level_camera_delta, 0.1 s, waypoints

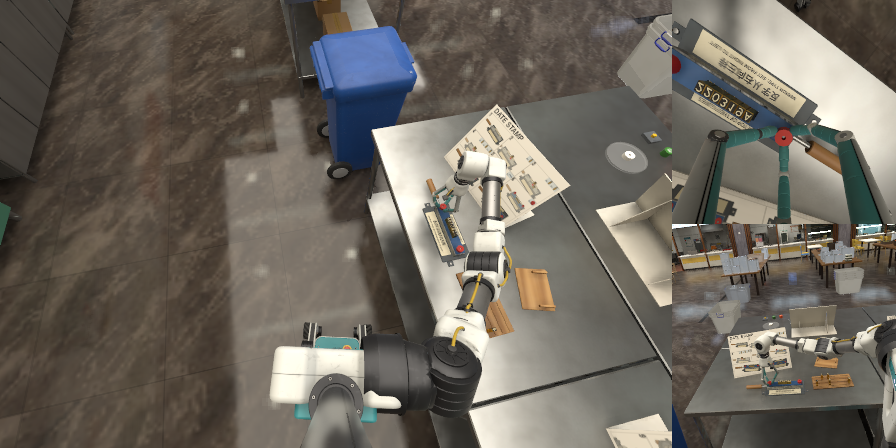R 444 1096 590, 0 100 0, -27 0 96, 22, tips 0 -18 199, 15 8 199, -15 9 199. Base. Camera 1997, 0 91 42, 100 1 0

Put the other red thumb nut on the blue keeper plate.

R500500500500514500504t500497500i501501500m499501500 B500500500
